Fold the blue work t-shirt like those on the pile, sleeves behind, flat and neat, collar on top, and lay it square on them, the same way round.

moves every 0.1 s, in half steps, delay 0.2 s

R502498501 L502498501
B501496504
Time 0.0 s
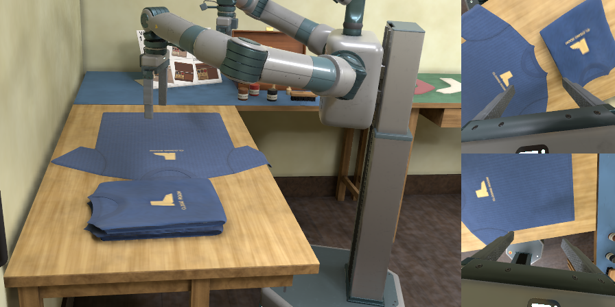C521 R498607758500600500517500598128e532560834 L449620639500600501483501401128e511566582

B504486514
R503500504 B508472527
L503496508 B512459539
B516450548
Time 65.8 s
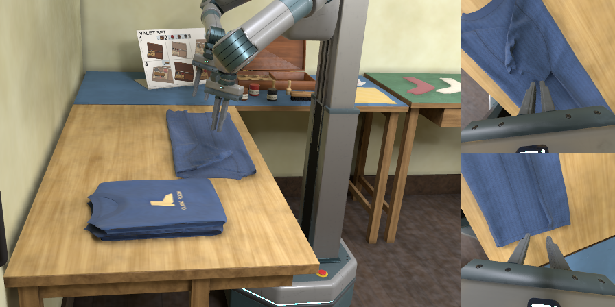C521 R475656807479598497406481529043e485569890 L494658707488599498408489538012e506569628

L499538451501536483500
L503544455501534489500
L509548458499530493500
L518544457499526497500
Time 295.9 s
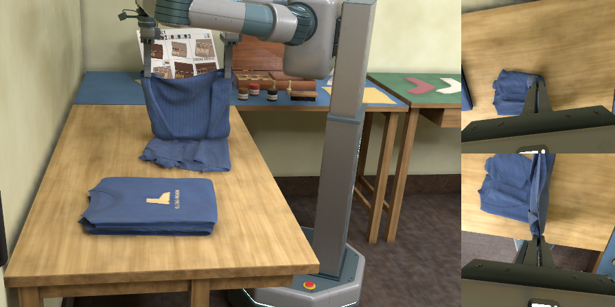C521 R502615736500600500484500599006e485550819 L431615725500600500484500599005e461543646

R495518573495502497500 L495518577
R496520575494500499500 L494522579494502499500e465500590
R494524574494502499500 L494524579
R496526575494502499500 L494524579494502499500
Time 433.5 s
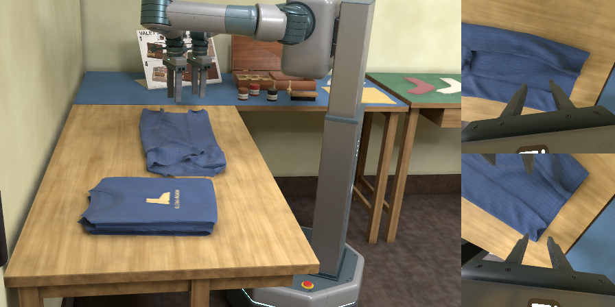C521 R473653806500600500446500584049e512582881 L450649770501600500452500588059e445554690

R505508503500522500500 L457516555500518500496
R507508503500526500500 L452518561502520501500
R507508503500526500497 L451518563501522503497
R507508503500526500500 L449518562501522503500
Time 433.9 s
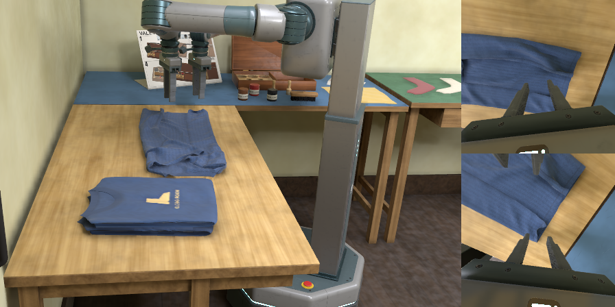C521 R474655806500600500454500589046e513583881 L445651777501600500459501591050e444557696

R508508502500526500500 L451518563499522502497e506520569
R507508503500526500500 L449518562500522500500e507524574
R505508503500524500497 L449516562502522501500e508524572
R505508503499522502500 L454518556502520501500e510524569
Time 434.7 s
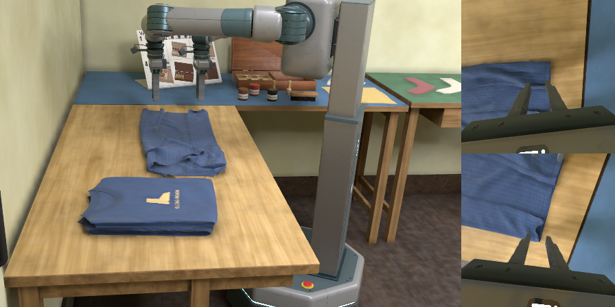C521 R475658807500600500480500598040e515587882 L428657796501600500481501598040e446563717

L494502508
L499500502
hold
hold
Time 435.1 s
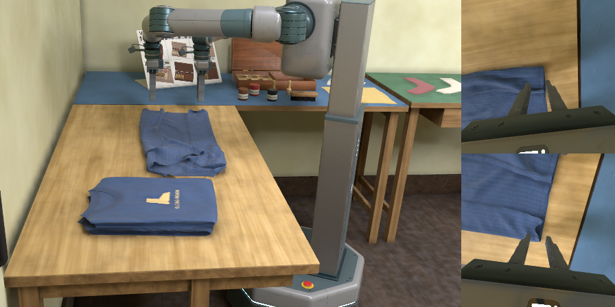C521 R475658808500600500486500599040e515588882 L425658800500600500486500599040e447565722

R502504496 L501504498500500500500
R503512495 L500512500498500499503
R503524493497500501500 L502524501
R503534493496500500503 L502534501496500500500
R503544493494500499500 L502544501494500499500
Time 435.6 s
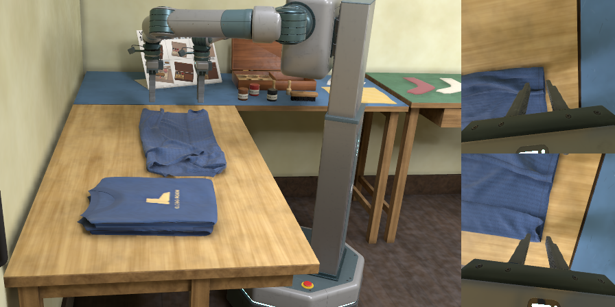C521 R475660807500600500486500599040e515588882 L425660800500600499486501599043e447566722

R503552493494500499500 L502550501494500499500
R503552495494500499500 L503552499494500499500
R502548496 L503546499
R501538498497500501500 L503538499
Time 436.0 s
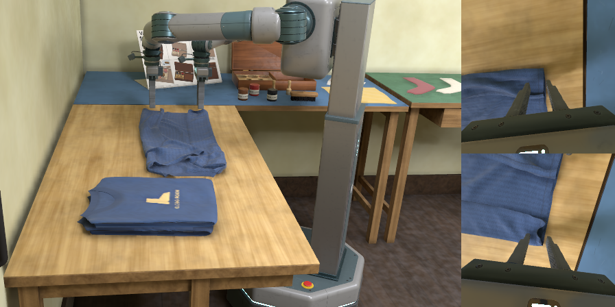C521 R476667806501600497486504599043e517593882 L425667801501600496486504599043e448571726

R501528498 L501528498e507518519
R501516498 L501516498
hold
hold
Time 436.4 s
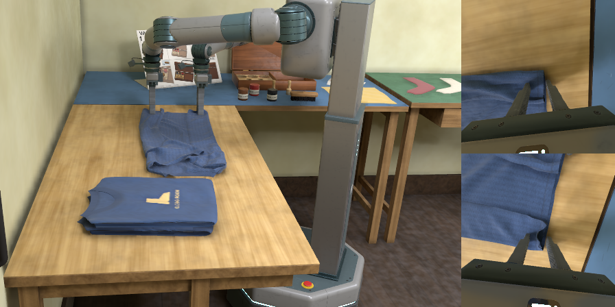C521 R476673806501600495486505599043e519597882 L425673801501600495486505599043e450575729

hold
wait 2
R502502496500500500495 L504502497500500500495
R502502496500500500490 L503502495500500500490
R503502495
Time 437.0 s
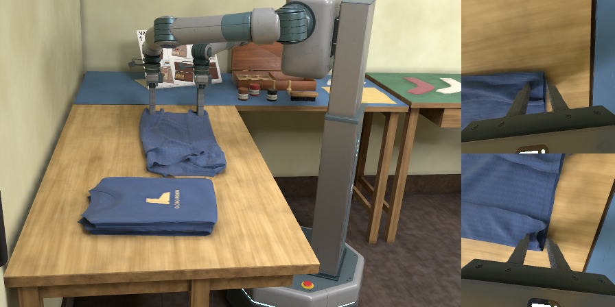C521 R476674806501600495486505599043e519597881 L425674801501600495486505599043e450575729

R503502495500500500496 L503502495500500500496
R503502493 L503502493
R503502495502500501495 L503502493500500500495
R503502493 L502502492
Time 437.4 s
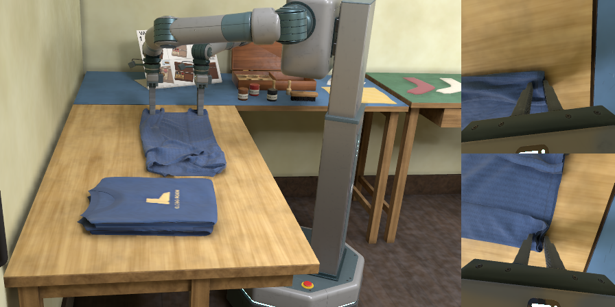C521 R476674805501600494486506599029e519598881 L425674800501600494486506599029e450575729

R503504493502500501495 L502502492502500501495
L502502492
R503504495501500498495 L502502492500500500495
R503504493 L502502492
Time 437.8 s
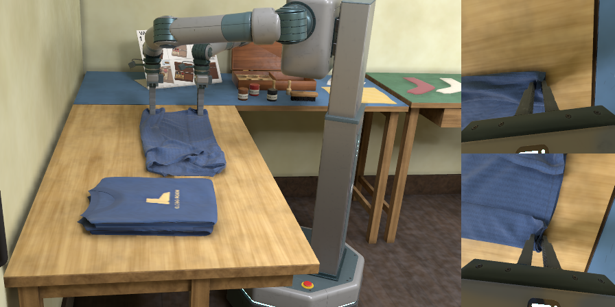C521 R476674805500600495486505599019e519598881 L425674800501600495486505599020e449575728

R503504493501500498495 L502502492500500500495
R503504493500500500500 L502502492
R503504493 L502502492
hold
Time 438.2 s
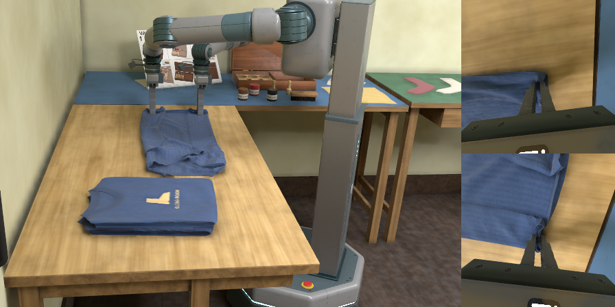C521 R476674804501600495486505599012e518598880 L425674799501600495486505599012e449575727

hold
hold
R504504497500500500494 L502502496500500500494
R502504496500500500494 L503502495500500500494
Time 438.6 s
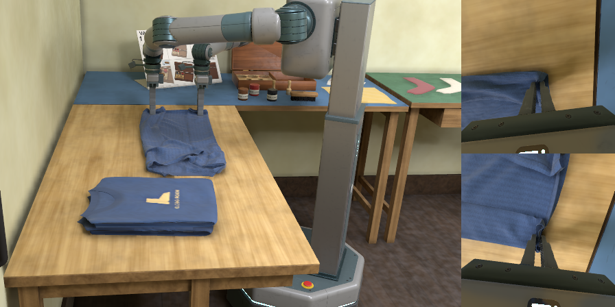C521 R476673803500600495486505599012e518598880 L425674799500600495486505599011e449575726

hold
hold
L500504496
R504504497500500500490 L500504496500500500490
hold
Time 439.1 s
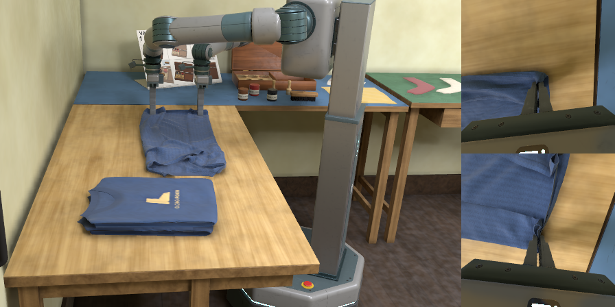C521 R476674803500600495486505599005e518598880 L425674798500600495486505599005e449574726

hold
hold
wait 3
L499502502500500500510
L498502508500500500527
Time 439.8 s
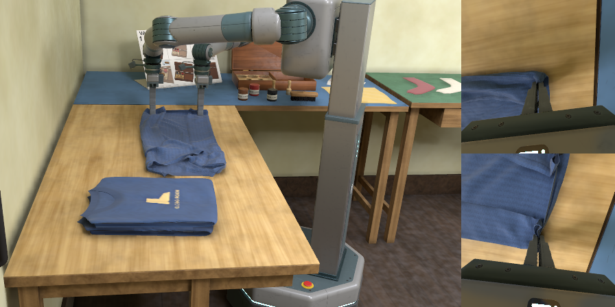C521 R476674803500600495486505599004e518598880 L425674798500600495486505599004e449575726

L499500513
L500496513500500500514
L499492511503500499500
L499486506504500500500
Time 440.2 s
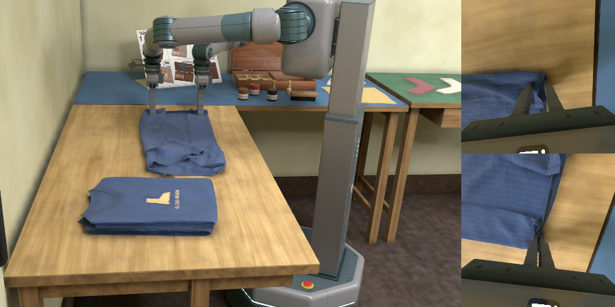C521 R476674803500600495486505599004e518598880 L425674799501600495486505599031e449575727

L502482501506500501500
L502480496508500502505
L501480494
L502482492506500501500
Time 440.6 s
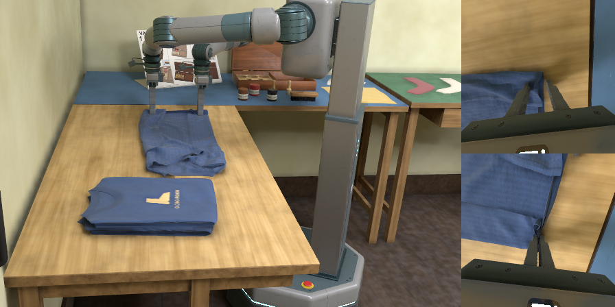C521 R476674803500600495486505599004e518598880 L425672801501600496486504599045e449574727

hold
hold
hold
hold
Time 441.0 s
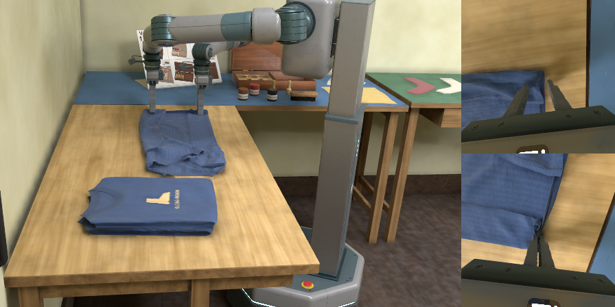C521 R476674803500600495486505599004e518598880 L425670800500600500486500599050e448573724

L502506496496500500500
L502514496492500498500
L502520496489500499500
L502520496489500499500
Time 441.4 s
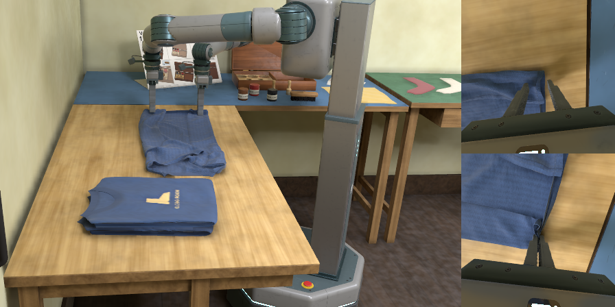C521 R476674803500600495486505599004e518598880 L425670800500600499486501599050e448573723

L504518497
L503516499
hold
L501504498500500500495
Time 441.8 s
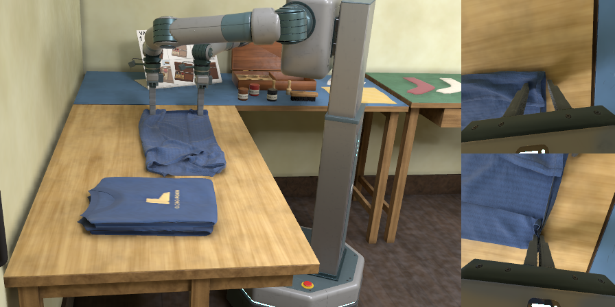C521 R476674803500600495486505599004e518598880 L425673800501600494486506599050e449575728

L502502496
L503502495498500499490
L503502493
L503504493498500499496
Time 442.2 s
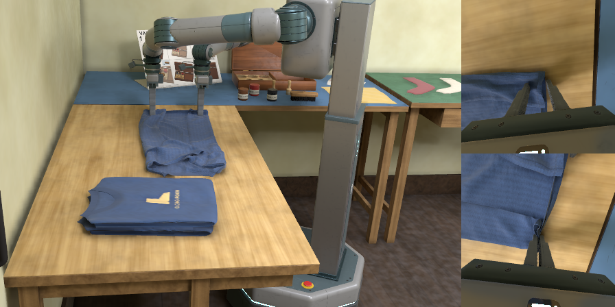C521 R476674803500600495486505599004e518598880 L425674799501600493486507599039e450576729

L502502490
L502502492498500499495
L502502490
L503504493497500501495
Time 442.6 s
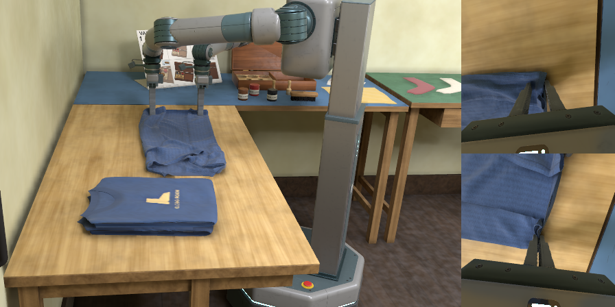C521 R476674803500600495486505599004e518598880 L425674798501600492486508599031e450576729

L504504491496500500500
L503504493496500500495
L504504491494500499500
L504504491494500499495
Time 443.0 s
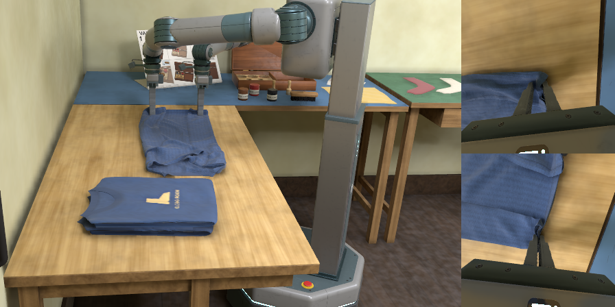C521 R476674803500600495486505599004e518598880 L425674798501599490486510598021e450576729

L502504490494500499500
L502504490494500499494
L502504490492500498500
L502504490492500498494
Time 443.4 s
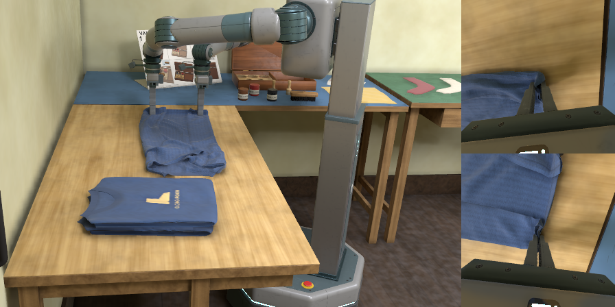C521 R476674803500600495486505599004e518598880 L425674797502599486486514598012e450576731

L502504490495500497494
L502504492498500499500
hold
hold
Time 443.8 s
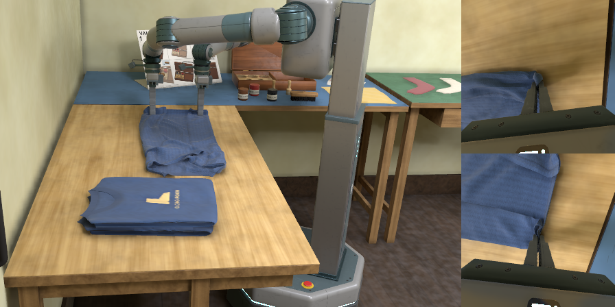C521 R476674803500600495486505599004e518598880 L426674796503598483486517597006e451576733

L503504495500500500490
hold
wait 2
R502496496496500498500 L501496494e500494504
R503486493495500497500 L502486492497500501500
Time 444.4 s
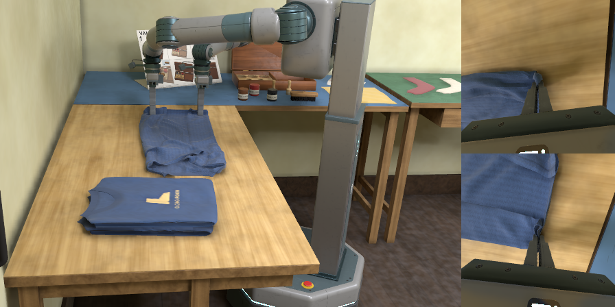C521 R476674803500600495486505599004e518598880 L426674796503598483486517598005e451576732

R502470490488500497500e505486513 L502470490496500500500
R502456486486500498500e504480515 L503454488494500499500
R504444478486500498500 L505440480
R506436468487500499500 L506434472
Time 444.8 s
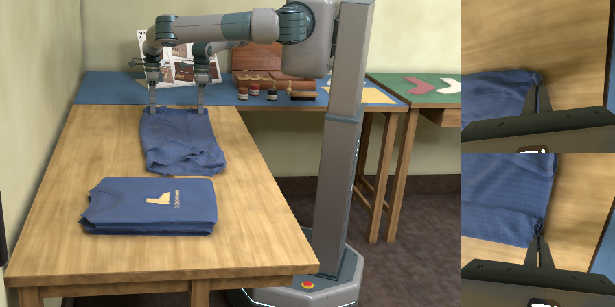C521 R476671802501600491486509599004e518598881 L426671795503598481486519597005e451574732

R509434458 L507432461
R509434451494500499500 L507434452
R509438447494500499500 L509438447
R510442445494500499500 L509440442e485458447
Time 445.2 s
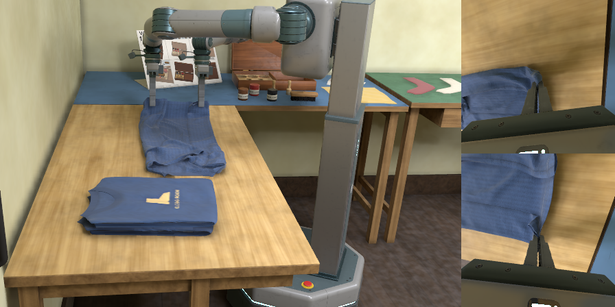C521 R477661797502599485486515598004e518594882 L426661790503598480486520597005e449567728

R510444445494500499500e481490484 L510442441e489456444
R511442443494500499500e469478472 L510442441
R511442443496500498500 L511444443500500500500
R509442442 L511444443502500501500
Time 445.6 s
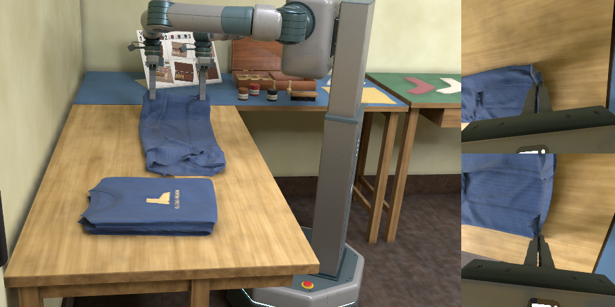C521 R478652789502598481487519597004e513591878 L428652782503598480486520597005e446560718

R508442444503500499500 L508442444504500500500
R510442445504500500500 L509442442504500500500
R510444445506500501500 L510442445504500500500
R510444445506500501500 L511444443504500500500e503464431
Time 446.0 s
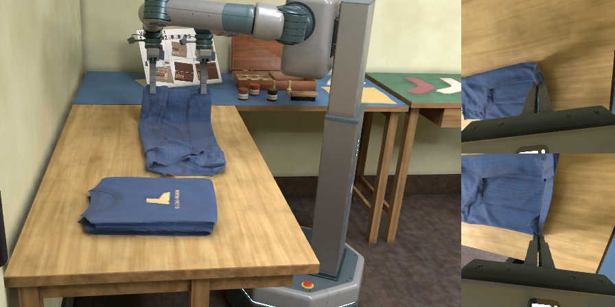C521 R479643780503598481487519597004e507586873 L429643773502598482486519597005e445553707

R511444443506500501500 L510444445506500501500
R511444443506500501500 L511444443506500501500
R511446443506500501500 L511444443506500501500
R511446443506498501500 L511444443506500501500
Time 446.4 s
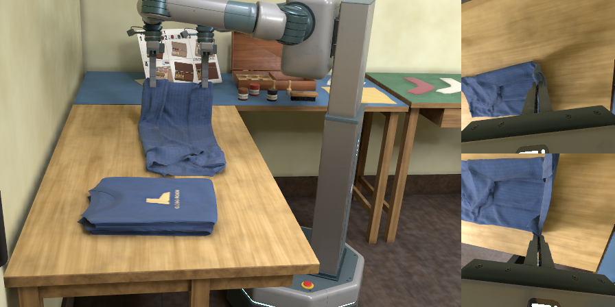C521 R481634771502599485487515598004e500580864 L430634764502599485486515598005e445547695

R511446443506500501500 L511444443506500501500
R513446444506500501500 L511446443506500501500
R513446444506500501500 L510446445506500501500
R513446444508500502500 L511446443506500501500e521474431
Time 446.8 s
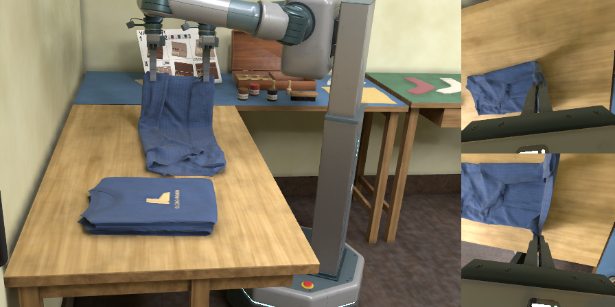C521 R482626762502599489486512598004e493574853 L432626754501599489486511598005e447542682

R511446443508500502500 L511446443506500501500
R511448443508500502500 L513446444509500500500
R513448444508500502500 L513448444509498500500
R513450444508500502500e485436429 L513448444508500502500
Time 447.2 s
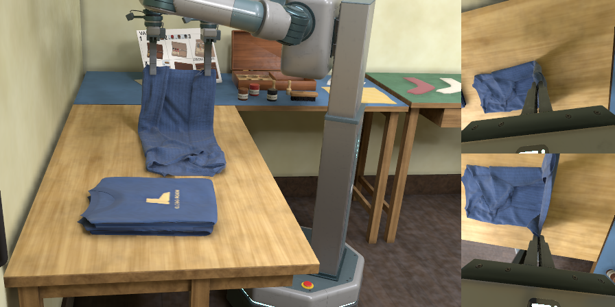C521 R484617752501600493486507599004e489566841 L433617745501600493487507599005e451538670

R513452449508500502500e490418436 L511452448506500501500
R512458455e495424445 L510458454506500501500
R510468465504500502500e497450454 L510468465
R507474475504500502500 L507474475504500500500
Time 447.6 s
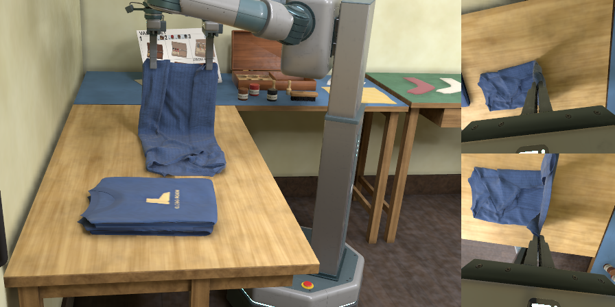C521 R485609743501600498486502599004e486556830 L435609736500600498486502599005e456536657

R505484485 L505482485
hold
hold
hold
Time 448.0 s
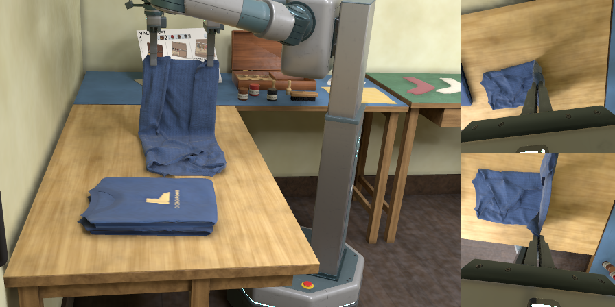C521 R486606739500600500486500599004e485549824 L435606732500600500486500599005e459535651

L504498502
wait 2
R504498502 L504498502
R505498504 L505498504
R504498506
hold
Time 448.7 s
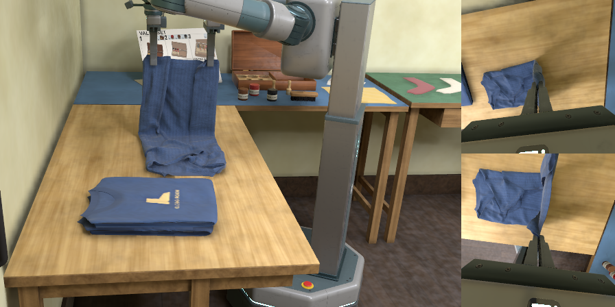C521 R486606739500600500486500599004e485549823 L435606732500600500486500599005e459535651

hold
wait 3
R503498504 L503496504
R504498506 L503496508 B500501501
R504498511 L503496512 B499502502
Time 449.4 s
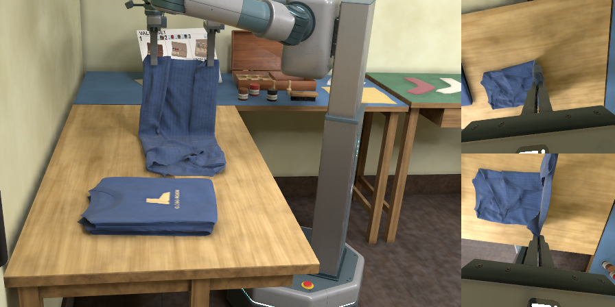C521 R486606739500600500486500599004e485549823 L436606732500600500486500599005e459535651

R503498512 L504498515 B499503502
R503498517500502500500 L502498519 B498504503
R501498521 L502498525499502502500 B498505504
R502498525500504500500 L502498529500504500500 B498506505
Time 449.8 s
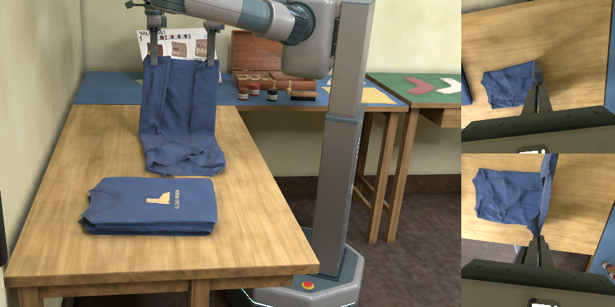C521 R486606739500600500486500599004e485549823 L436605732501600500486500599005e459535651

R502498529 L503498537 B498507506
R502498534502504501500 L501498540502504501500 B497508507
R502498538 L501498545 B497509507
R503498541500504500500 L502496547501504503500e483492545 B497509507
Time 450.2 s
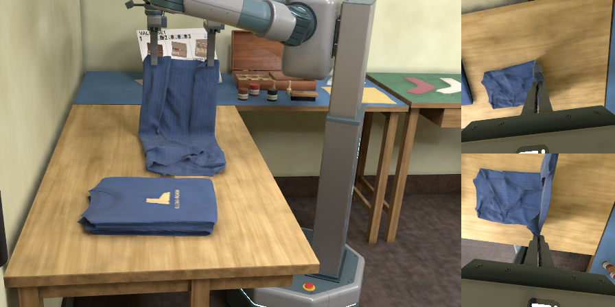C521 R486606739500600500486500599004e485549823 L436605731501600500486500599005e458534650

R503498546500504500500 L502496554500504500500e481490555 B496510508
R502498552500506500500 L501498560500506500500 B496511509
R504498553 L502498563 B496512510
R502498554501506498500 L501498564502506501500 B496512510
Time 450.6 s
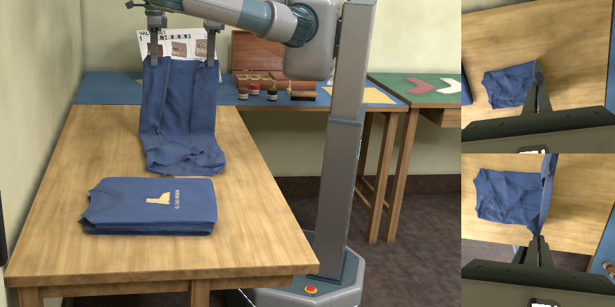C521 R486606738500600500486500599004e484549822 L436606731500600500486500599005e458533649

R502498556501506498500 L500498566502506501500 B495513511
R503498561500506500500 L502498572502506501500 B495514511
R504498563502506501500 L500498575502506501500 B495514512
R503498565502506501500 L501498578500506500500e480496577 B495514512
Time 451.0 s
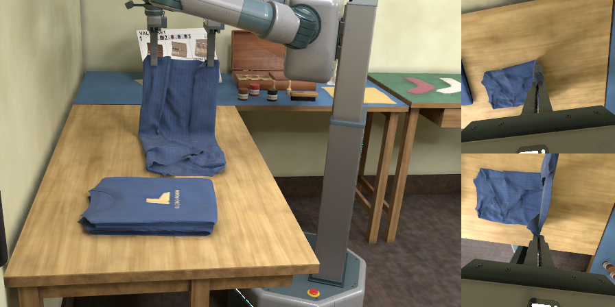C521 R486606738500600500486500599004e483550821 L436606730500600500486500599005e458533649

R501498569500506500500 L500498580500506500500 B494514512
R500498571500508500500 L501498582499506502500 B494515512
R502498572500508500500 L501496582501508503500 B495516513
R502498572503508499500 L501496584501508503500 B495516513
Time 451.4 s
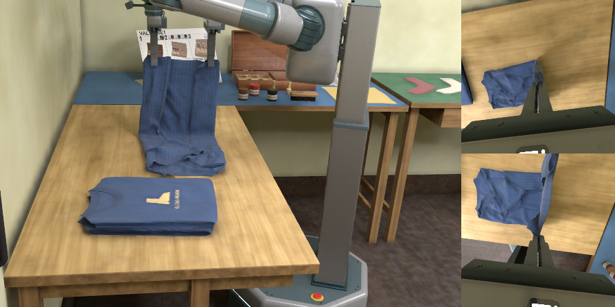C521 R486605738500600500486500599004e483550821 L436606730501600500486500599005e458532649

R502500572503508499500 L499498583502508501500e485502584 B494516513
R502500572 L500500586500508500500e488500587 B494516513
R504498572500506500500 L502498587 B494516513
R503498574500508500500 L502498587502506501500 B494516513
